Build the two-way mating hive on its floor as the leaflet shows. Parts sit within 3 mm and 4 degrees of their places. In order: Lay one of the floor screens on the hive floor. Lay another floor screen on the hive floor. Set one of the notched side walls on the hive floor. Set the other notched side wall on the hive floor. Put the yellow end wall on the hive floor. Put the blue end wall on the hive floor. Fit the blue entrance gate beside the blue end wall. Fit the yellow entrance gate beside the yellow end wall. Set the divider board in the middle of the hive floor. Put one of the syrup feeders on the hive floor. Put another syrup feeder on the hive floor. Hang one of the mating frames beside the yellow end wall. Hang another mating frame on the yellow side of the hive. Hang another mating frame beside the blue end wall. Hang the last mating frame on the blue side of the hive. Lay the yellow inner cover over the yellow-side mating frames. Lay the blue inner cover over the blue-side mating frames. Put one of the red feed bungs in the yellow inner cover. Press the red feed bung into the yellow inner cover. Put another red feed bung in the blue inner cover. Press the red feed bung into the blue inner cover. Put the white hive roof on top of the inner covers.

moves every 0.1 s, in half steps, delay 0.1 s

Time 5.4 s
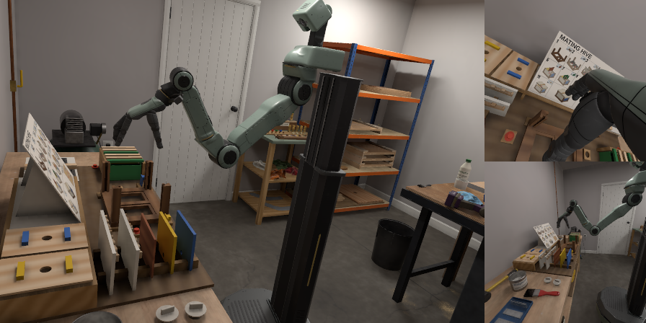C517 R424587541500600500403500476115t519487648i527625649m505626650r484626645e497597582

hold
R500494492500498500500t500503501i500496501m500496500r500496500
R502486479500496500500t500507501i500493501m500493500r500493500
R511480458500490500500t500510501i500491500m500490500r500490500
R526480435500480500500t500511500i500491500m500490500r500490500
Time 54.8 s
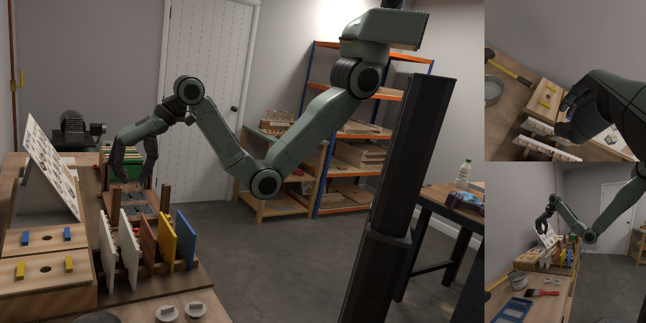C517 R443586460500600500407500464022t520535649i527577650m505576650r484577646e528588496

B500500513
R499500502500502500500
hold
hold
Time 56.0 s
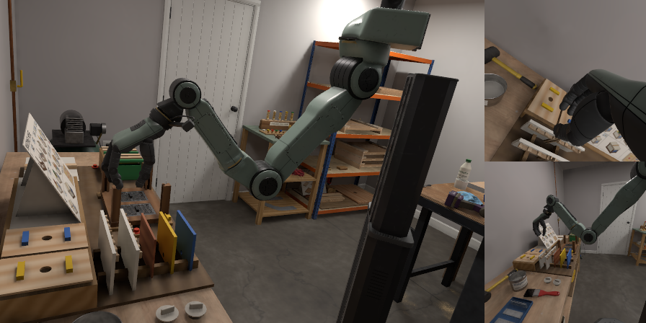C517 R440589458499600504409500459030t520532649i527581650m505581650r484581646e528588494

R461570540514496506500
R461574540515494508500
R462578537515494508500
R467582538517494510500
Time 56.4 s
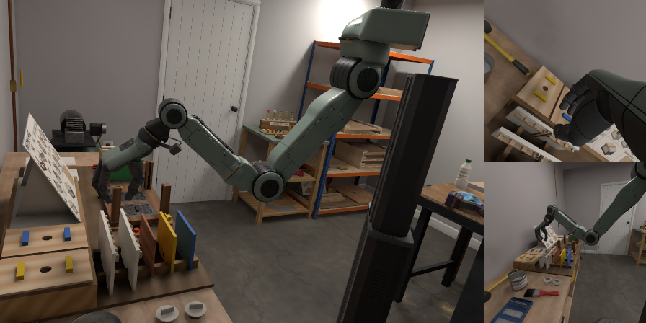C517 R431605467494599514410501456031t520532649i527581650m505581650r484582646e530590498

R470582535517494510500
R476578527517494508500
R481572522515494508500
R489556511510496508500
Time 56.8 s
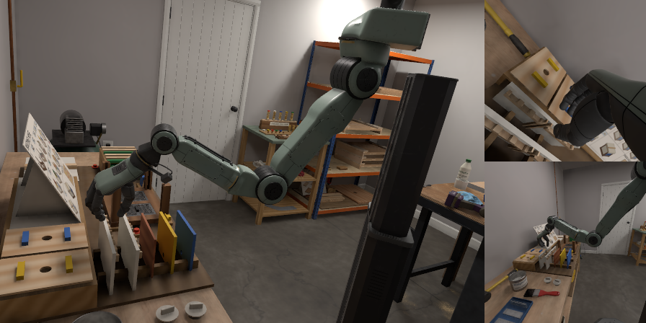C517 R425622475488596526412502452031t520531649i527581650m505581650r484582646e534593500

R497540503
R500520500
hold
hold
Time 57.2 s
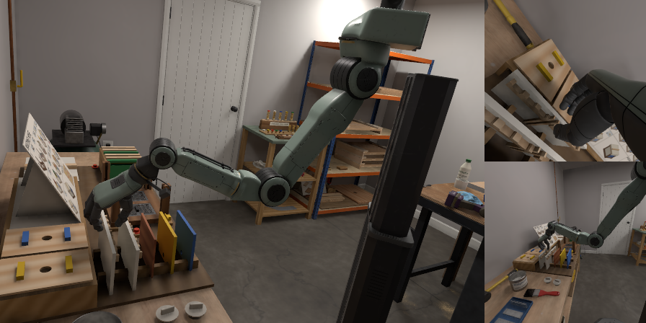C517 R423630476485595529413502451031t520531649i527581650m505581650r484582646e536594501

hold
hold
R500510500
R500520500
R502526499
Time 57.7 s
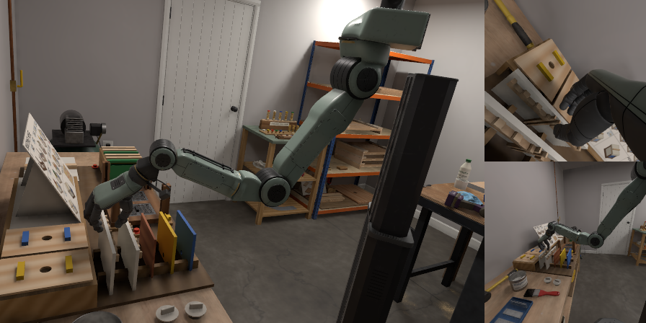C517 R423631476485595529413502451031t520531649i527581650m505581650r484582646e536595501

R501526498
R499524498
R500520500500498500500
hold
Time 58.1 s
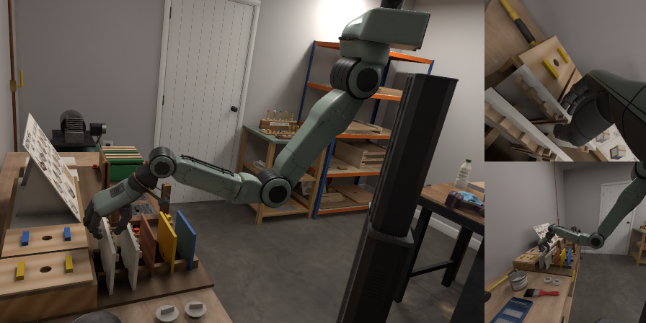C517 R423636475485595529413502451031t520531649i527581650m505581650r484582646e537595501

R500504500
R500500500
Rt500503500i500496500m500496500r500496500
Rt500505500i500494500m500495500r500494500
Ri500494500m500495500
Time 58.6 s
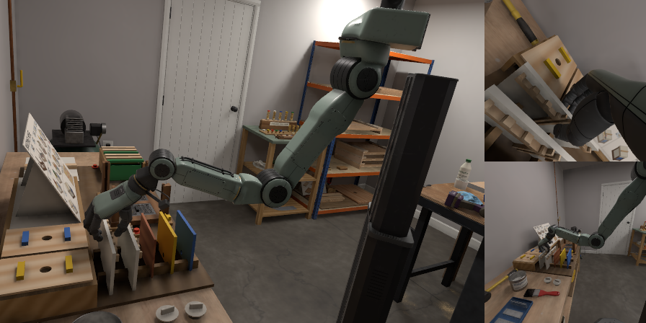C517 R424637475485595529413502450029t520532649i527580650m505581650r484581646e538595501

Rt500504500i500494500m500495500r500494500
Rt500503500i500494500m500495500r500494500
Rt500504500i500494500m500495500r500494500
Rt500504500i500493500m500495500r500494500
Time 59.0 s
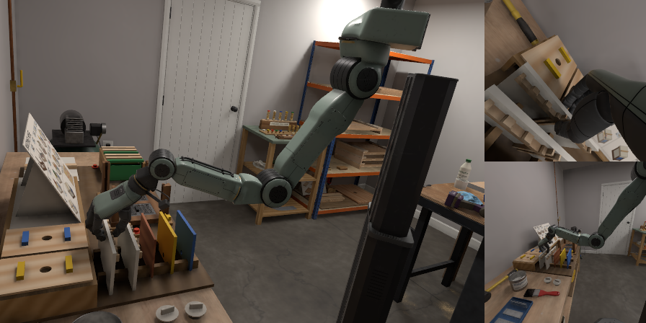C517 R424637476485595529413502450016t520537649i527572650m505574650r484573646e538595501

Rt500499500i500499499m500495500r500494500
Ri500499499m500495500r500494500
Rt500507498i500493498m500498499r500497499
Rt501520494i500486496m500497497r500497499
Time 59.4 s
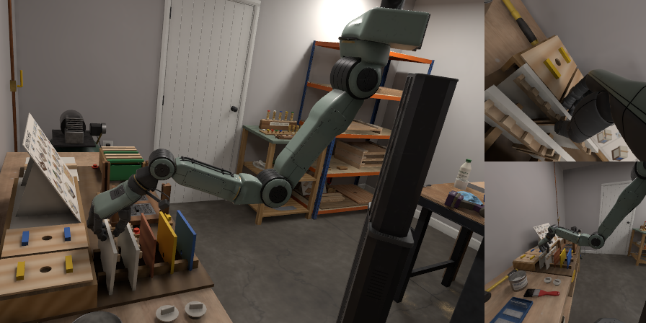C517 R423637475485595529413502450014t520537649i527570650m505568651r484566646e538595501

Rt503531489i499481493m501494496r501495498
Rt504534487i499480492m501492496
Rt504532487
hold
hold
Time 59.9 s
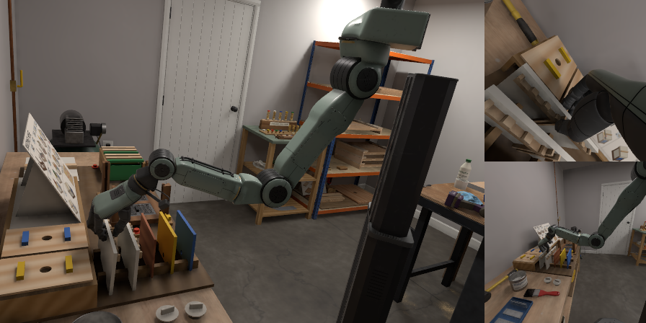C517 R423637475485595529414502450009t520540648i528568651m506568649r484566646e538595501

R500480500r501494497
R500462500
R499450502
R496450509
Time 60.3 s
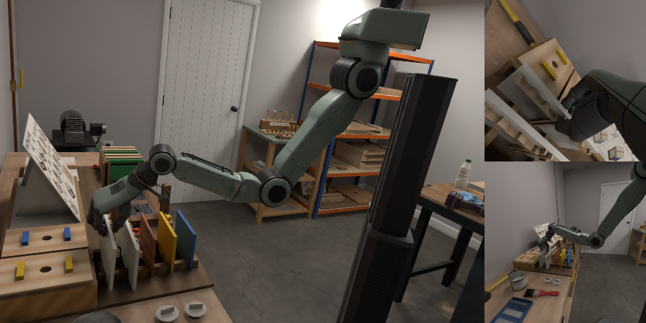C517 R423632475485595529414502450009t520540648i528569651m506568649r484566646e537595501

R483446528
R471444547t502531488i498478491r500496498
R464444566
R460442581
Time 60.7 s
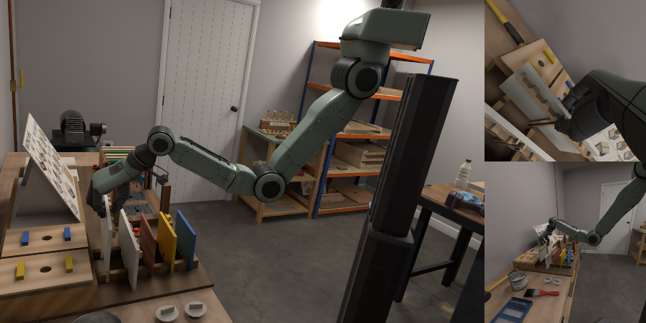C517 R419621483485595529413502450009t521540648i527569651m506567649r484565645e532592502

R464444589
R466448590
R466450590
R467454592
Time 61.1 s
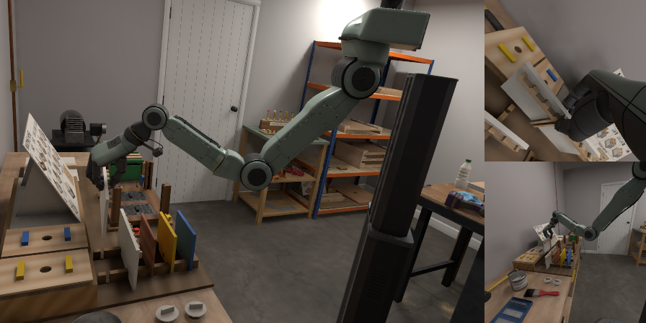C517 R411609503485595529413502450009t521540648i526569651m505567649r484564645e523587509

R470456595
R470458597
R473460599501502502500
R473462600
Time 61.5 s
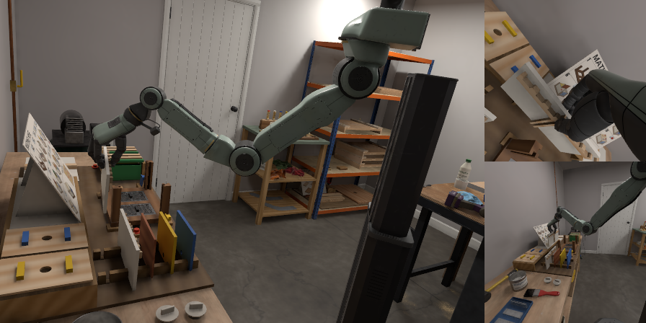C517 R403600524485595529413502450009t521540648i526569651m505567649r484564645e515580519

R475466600t501530488m500493497r500498499
R476470602
R476478604
R478484603
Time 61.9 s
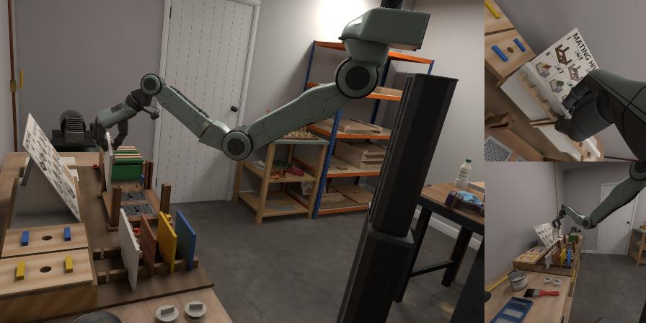C517 R398593546485595529413502451009t520540648i526569651m505568649r484565645e508571530

R485498591
R491510575
R496520545
R498520517
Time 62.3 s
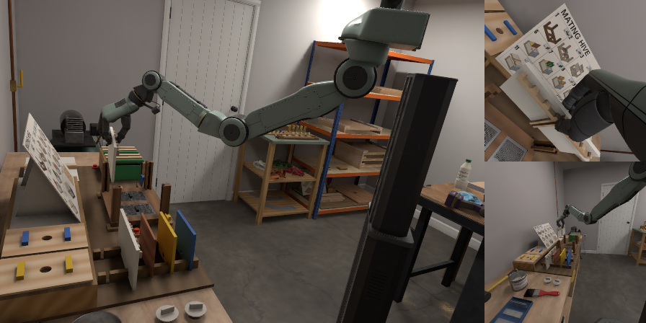C517 R395594565485595529413502451009t520540648i526569651m505568649r484565645e505563541

R501514502
R502504499
R502500499t500530488r501497499
hold
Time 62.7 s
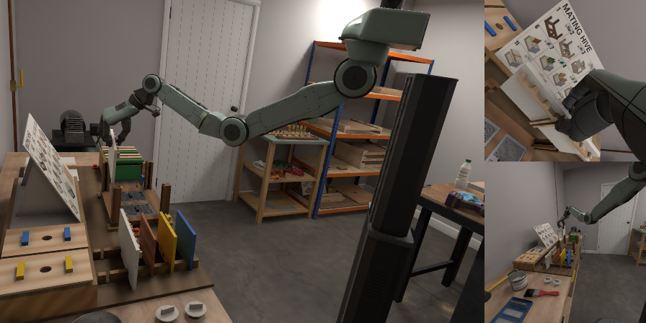C517 R394596566485595529413501451009t520540648i526569651m505568649r484565645e505563542

hold
R499500498499496496500
R497500497498490494500
R496500499498488494500
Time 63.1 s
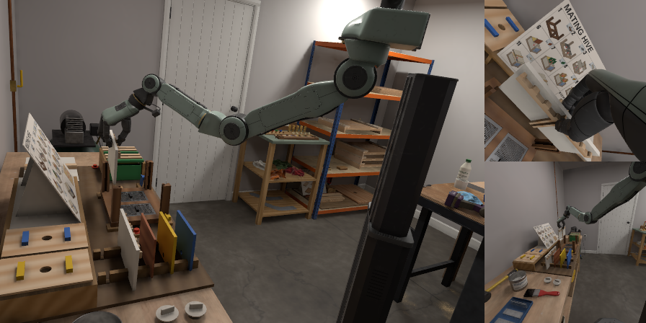C517 R394597566486595528414503449009t520541648i526569651m505568649r484566645e505563542

R498500499496490495500
hold
hold
hold
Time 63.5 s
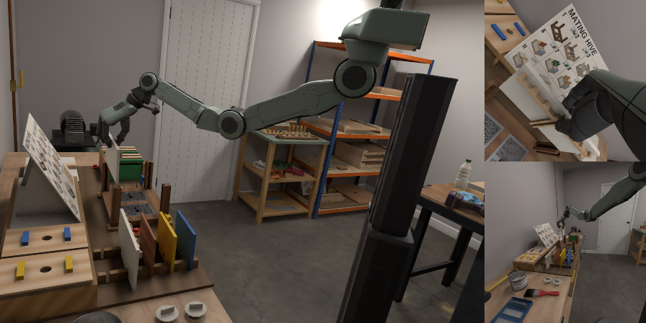C517 R394597566487596526417504444009t520541648i526569651m505568649r484566645e503558544

hold
hold
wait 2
R499498498
hold
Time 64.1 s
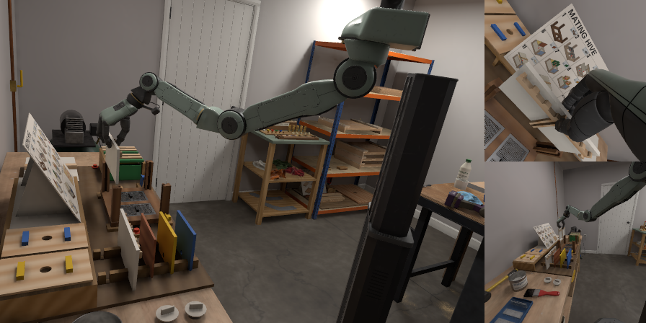C517 R394597566487596526417504444009t520541648i526569651m505568649r484566645e503558544

R499506498
R500516500
R500520500
R500516500
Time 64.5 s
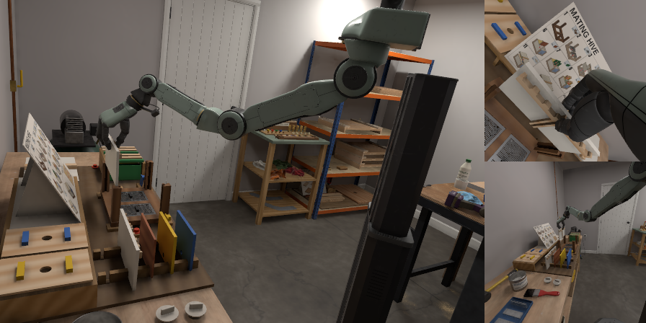C517 R394599565487596526417504444009t520541648i526569651m505568649r484566645e503559544

R502512499
R503508497500500500500
hold
hold
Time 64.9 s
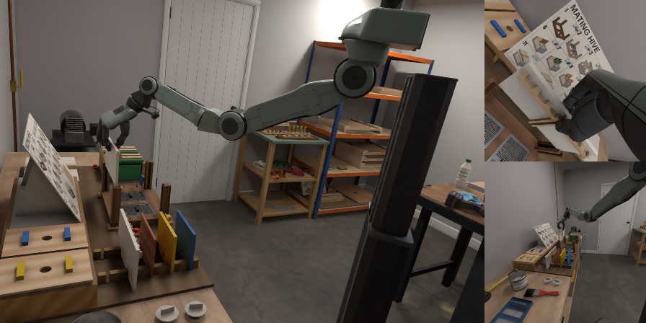C517 R394600566487596526417504444009t519540648i526569651m505568650r484566645e503559544

R502522491504500501500
R503544489509500504500
R505570488
R506588486t507531488i500479491m501492496r500496498
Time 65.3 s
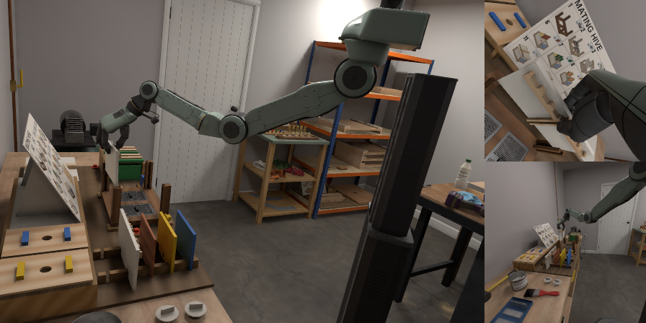C517 R393604567484594530417503445009t515540648i526569651m505568649r484566645e504562542

R506608490
R503614495
R502602499
R504582499
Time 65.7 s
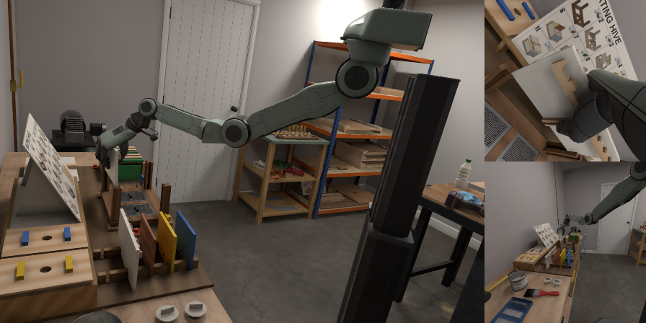C517 R393620565484594530417504445009t518538649i525567650m505566648r484564644e506564541

R506574498
R504582499
R504584499
hold
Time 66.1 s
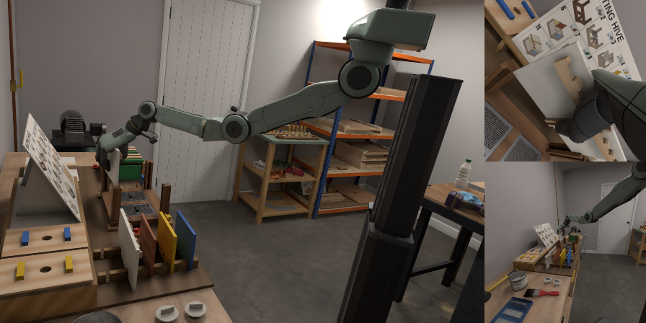C517 R393621565484594529416503445009t518537649i525565649m506564647r484563644e504561542

hold
hold
R504562499
R504544499
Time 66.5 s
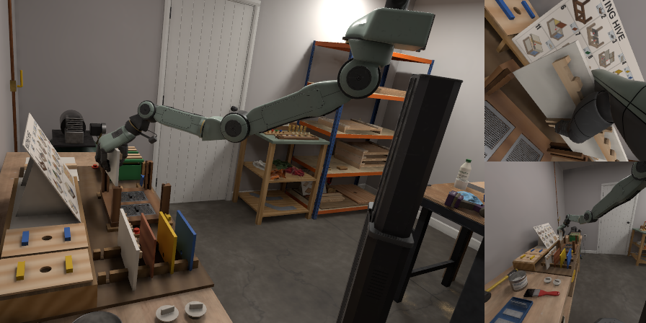C517 R393621565486595529416504446009t518537649i525566649m506564647r484563644e504561542

R502524499502498501500
R499506498501500502500
R499498498503500503500
R501492496505498505500
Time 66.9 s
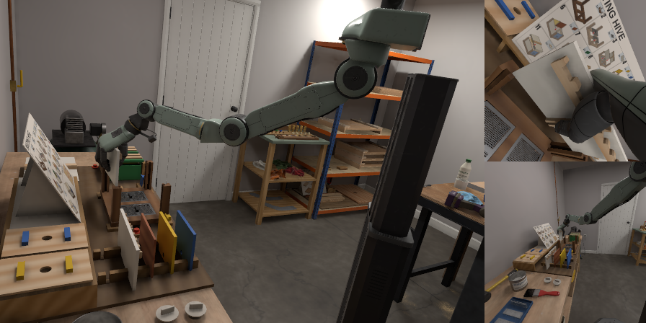C517 R393621565487595529416505446009t518537649i525566649m506565648r484563644e505563542

R501488496507498504500
R501486496509500504500
R499486496509500502500
R499488496507500502500
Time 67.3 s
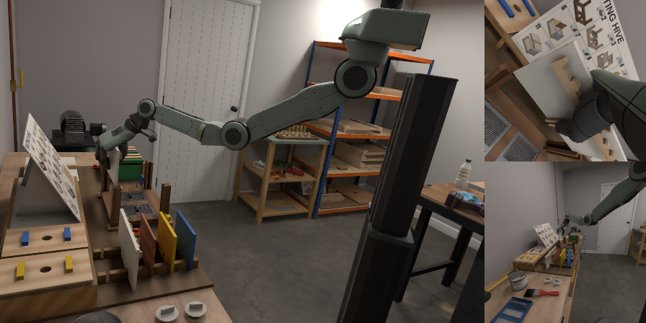C517 R393618565485593534416506446009t519537649i525566650m506565648r484563644e507566540

R499488498507500502500
R501490498507500502500
R501488498507500502500
R501490498506498500500
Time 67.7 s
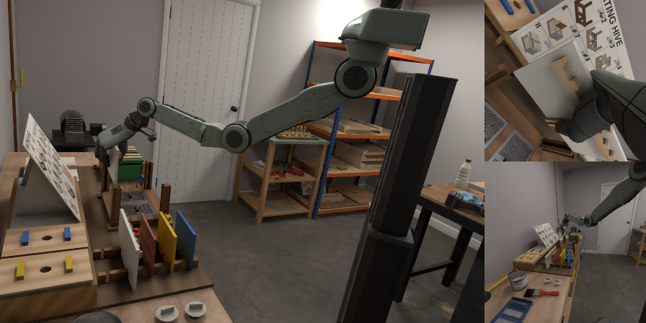C517 R393616564484591538416507447009t519537649i526566650m506565648r484563644e507568538

R501494498
hold
hold
hold
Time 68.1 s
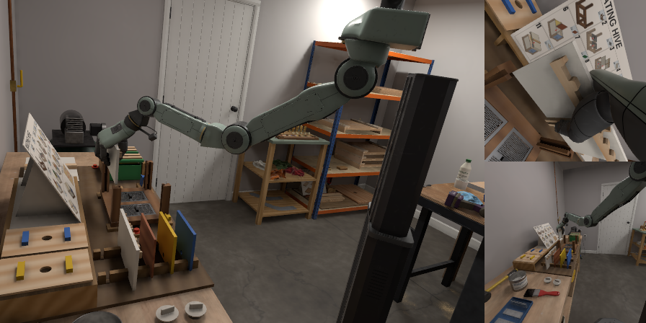C517 R393615564483590540416508446009t519537649i526566650m506565648r484563644e508568537

hold
R500500500500502500500
R500502500499502498500
R500508500
R501516502
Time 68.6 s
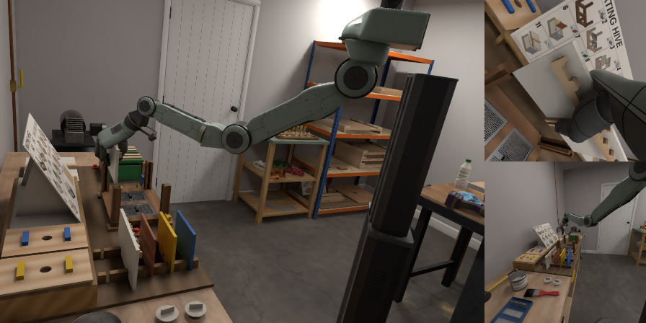C517 R393615564484590540416509447009t519537649i526566650m506565648r484563644e507568537

R500520500
R502518499
Rt503534487
hold
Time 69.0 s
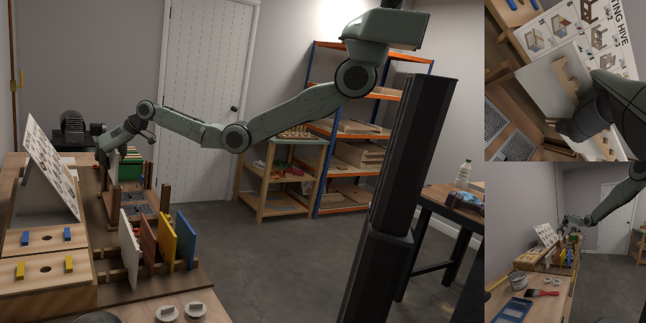C517 R393619564485590540416509447009t519537649i526566650m506565648r484563644e507568537

hold
R500500500
R500502500
R500514500
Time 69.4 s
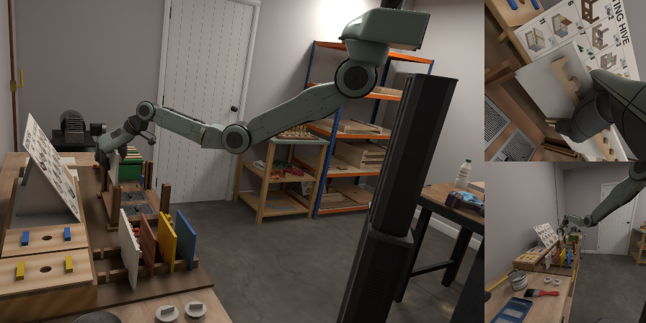C517 R393619564484590540416509447009t518537649i526566650m506565648r484563644e508568537

R500528500
R500538500
R500540500
R500538500500502500500
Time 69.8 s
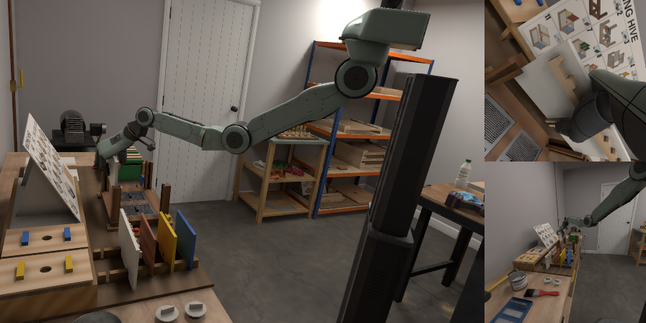C517 R393626564485590540416509447009t518538649i526566650m506565648r484563644e508568537

R500530500
R500516500
hold
hold
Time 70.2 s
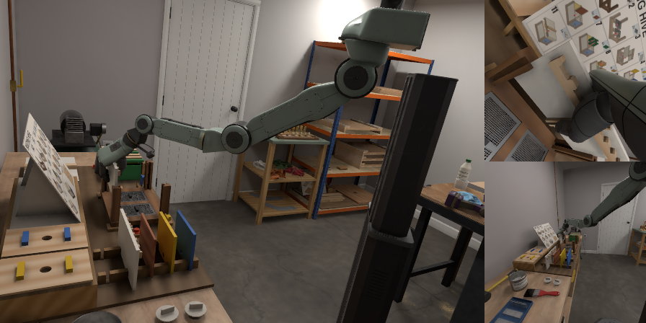C517 R393631564485590540415509448009t518538649i526567650m506565648r484564644e507568537

hold
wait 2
R500508500e500510500
R500526500e500526500
R502542499e500538500
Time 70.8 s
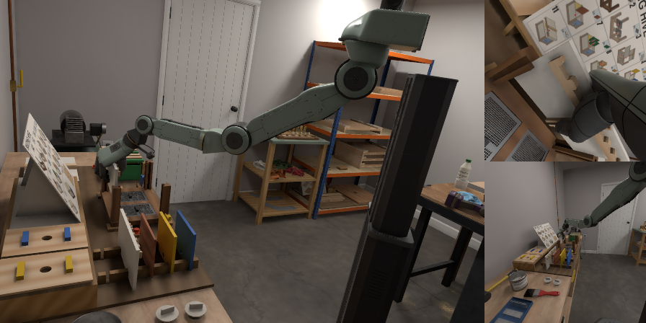C517 R393633564485590540415509448009t518538649i526567650m506565648r484564644e507569537

R500544500e499540498
R500538500e499540498
R499524498502500499500e499534498
hold
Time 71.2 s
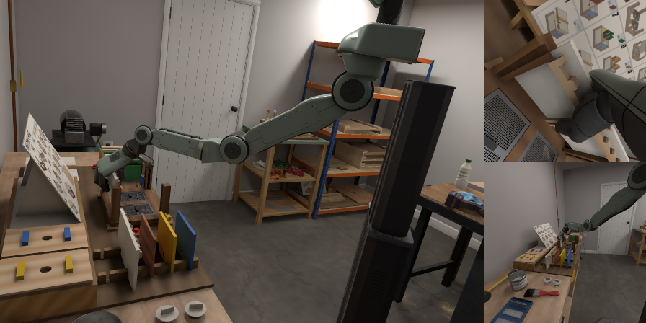C517 R393642565485590540415509448009t518538649i526567650m506565648r484564644e507577537

R500500500
hold
hold
R502510499
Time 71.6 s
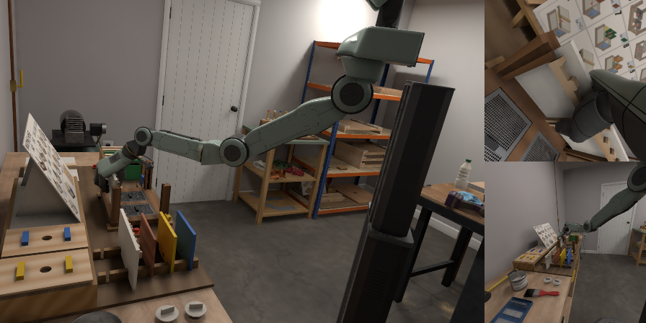C517 R393642565485590540415510448009t518538649i526567650m506565648r484564644e507579537

R502520499498500499500
R502524499
R500520500
R500516500
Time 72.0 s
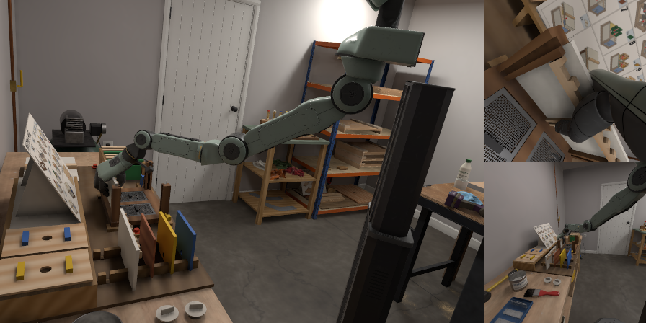C517 R393647564486591539415510448009t518538649i526567650m506565648r484564644e507578537

R500512500
R500506500
R502502499500498500500
Rt503533488i501481492m500493497
